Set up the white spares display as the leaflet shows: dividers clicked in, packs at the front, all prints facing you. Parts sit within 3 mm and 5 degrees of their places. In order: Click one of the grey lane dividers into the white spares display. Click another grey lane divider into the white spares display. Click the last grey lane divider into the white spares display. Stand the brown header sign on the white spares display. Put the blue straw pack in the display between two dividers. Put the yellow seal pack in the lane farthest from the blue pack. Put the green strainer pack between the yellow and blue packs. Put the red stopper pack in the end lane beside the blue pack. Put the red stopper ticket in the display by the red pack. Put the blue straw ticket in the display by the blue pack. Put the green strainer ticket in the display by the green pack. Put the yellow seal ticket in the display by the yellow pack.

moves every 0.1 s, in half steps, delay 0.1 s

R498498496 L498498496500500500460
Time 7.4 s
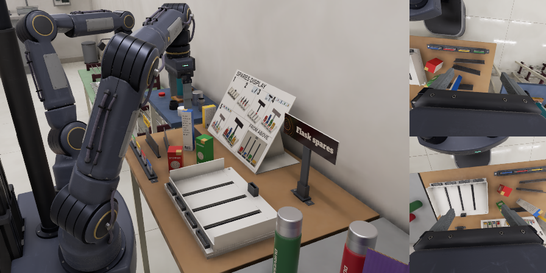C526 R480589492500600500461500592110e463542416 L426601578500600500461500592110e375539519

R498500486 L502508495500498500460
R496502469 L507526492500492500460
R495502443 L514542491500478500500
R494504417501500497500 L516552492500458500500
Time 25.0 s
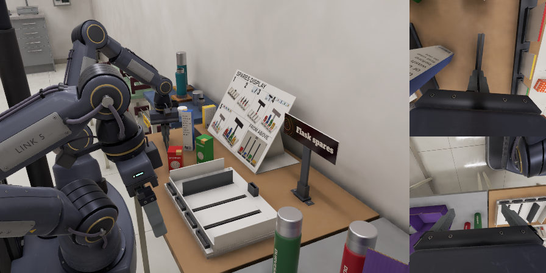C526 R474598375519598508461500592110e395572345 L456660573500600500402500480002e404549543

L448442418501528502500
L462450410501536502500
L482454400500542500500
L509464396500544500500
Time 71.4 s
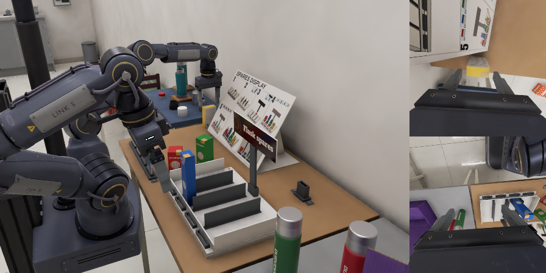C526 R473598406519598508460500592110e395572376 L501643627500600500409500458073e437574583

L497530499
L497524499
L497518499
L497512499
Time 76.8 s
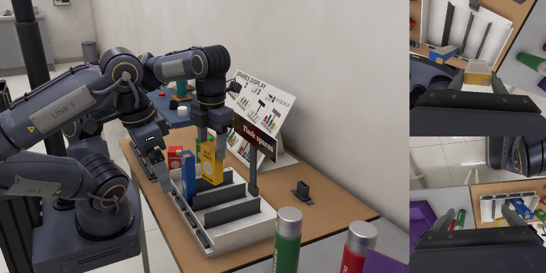C526 R473599405519598508460500592110e395572376 L501611443499600500559501419056e456570506

L500610453499532498500
L500614471497520499500
L499602487498512501500
L498578496500504500500e520532510
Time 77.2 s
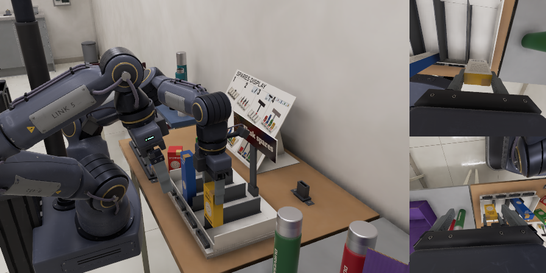C526 R473599405519598508460500592110e395572376 L502632434500600500541500409056e460580500

L498544501
L496520502
L499504503
hold
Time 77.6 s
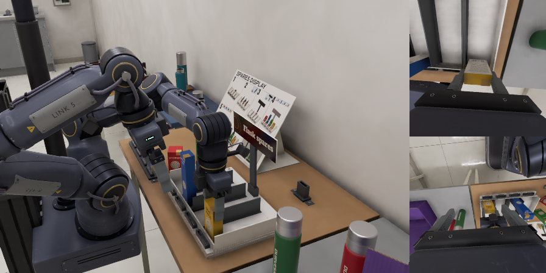C526 R473599405519598508460500592110e395572376 L502644433500600500539500408056e463584501

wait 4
L497498504
hold
hold
hold
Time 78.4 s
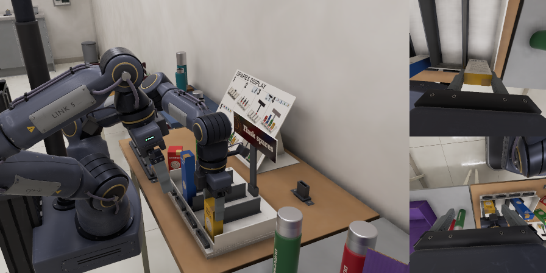C526 R473599405519598508460500592110e395572376 L502644433500600500539500408056e463584502

L496502502
L494504501499500498500
L496504500
L496504502
hold
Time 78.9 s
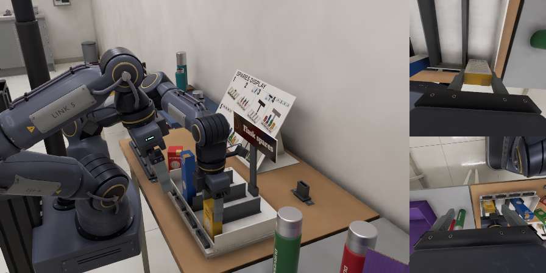C526 R473599405519598508460500592110e395572376 L501645433500600500539500408056e463584502

L498500501500500500513
hold
hold
hold
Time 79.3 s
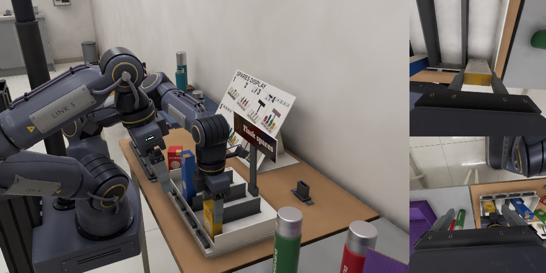C526 R473599405519598508460500592110e395572376 L501645433500600500539500408056e463584502

hold
hold
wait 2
L499498503500500500485
hold
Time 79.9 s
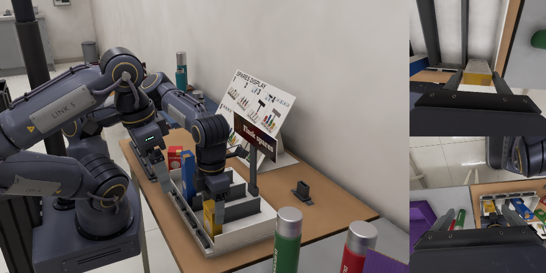C526 R473599405519598508460500592110e395572376 L501645433500600500539500408069e463584502

hold
hold
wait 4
L498496501
L498494501
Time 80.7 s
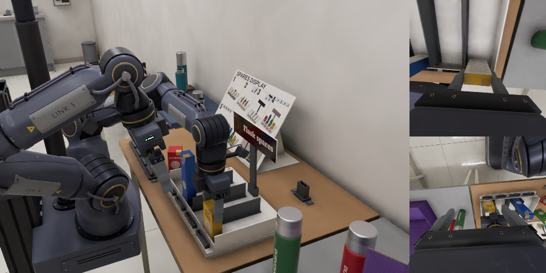C526 R473599405519598508460500592110e395572376 L501645433500600500539500408056e463584502

L498492501
L498492501
hold
L501496502
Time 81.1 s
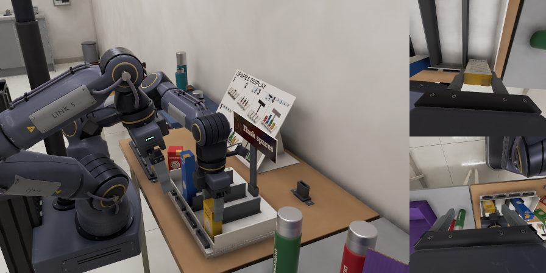C526 R473599405519598508460500592110e395572376 L501644433500600500539500408056e463584502

L501498502
hold
hold
hold
L496502502
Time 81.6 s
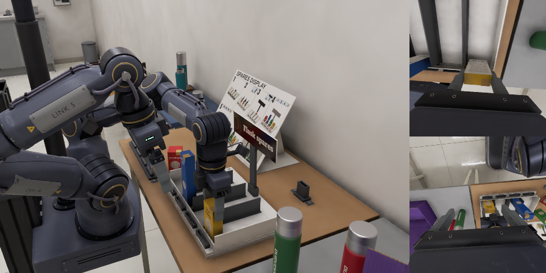C526 R473599405519598508460500592110e395572376 L501644433500600500539500408056e463584502

L496504502
L498504501
L498504501
hold
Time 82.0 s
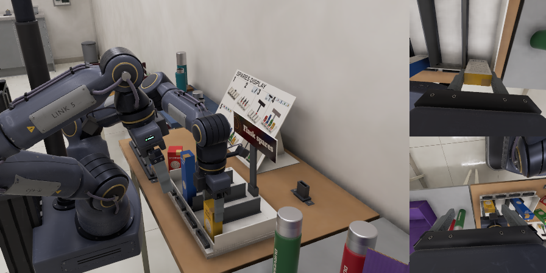C526 R473599405519598508460500592110e395572376 L501645433500600500539500408056e463584502

L496502502500498500513
hold
L498500501
hold
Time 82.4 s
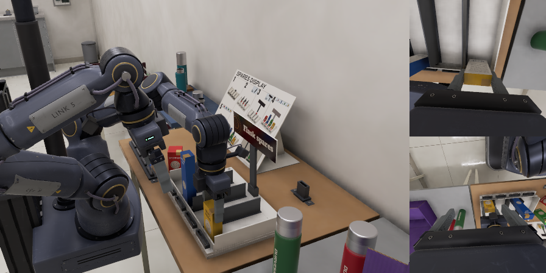C526 R473598405519598508460500592110e395572376 L501645433500600500540500408056e463584502

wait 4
L498498501500500500485
hold
hold
hold
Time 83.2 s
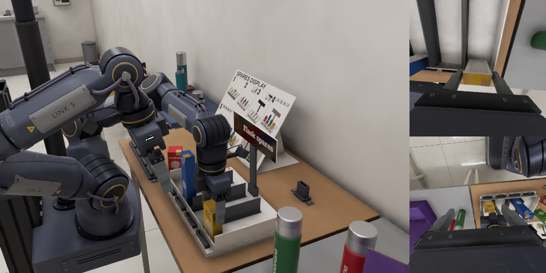C526 R473599405519598508460500592110e395572376 L501645433500600500540500408069e463584502

hold
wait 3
L497496504
L497494504
L498492501
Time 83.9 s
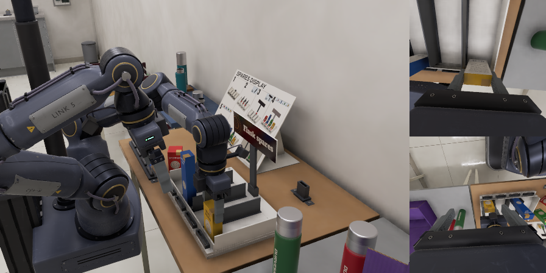C526 R473599405519598508460500592110e395572376 L501645433500600500540500408056e463584502

L500492500497502499500
L501494502
L500496504
hold
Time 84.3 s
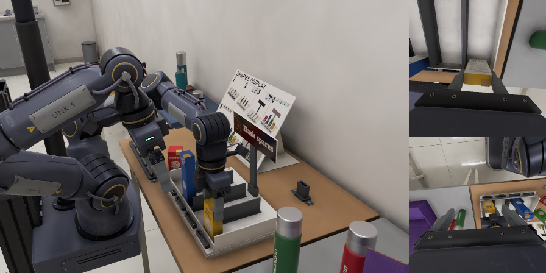C526 R473599405519598508460500592110e395572376 L501644433500600499539499408056e463584503

hold
hold
L498502501503500501500
L496504502
L496504500
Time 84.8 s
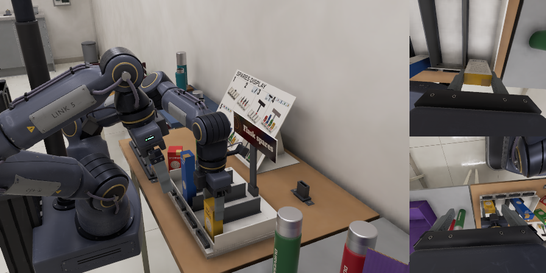C526 R473598405519598508460500592110e395572376 L502644434500600500539500408056e463584502

L498504501
hold
L498500501500500500513
hold
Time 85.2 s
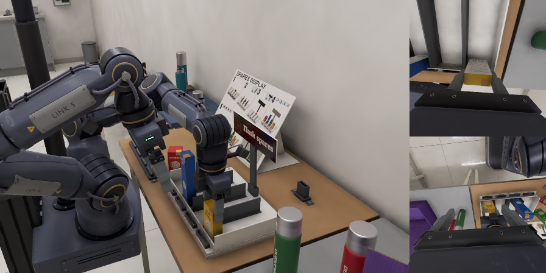C526 R473599405519598508460500592110e395572376 L501645433500600500539500408056e463584502

hold
hold
hold
hold
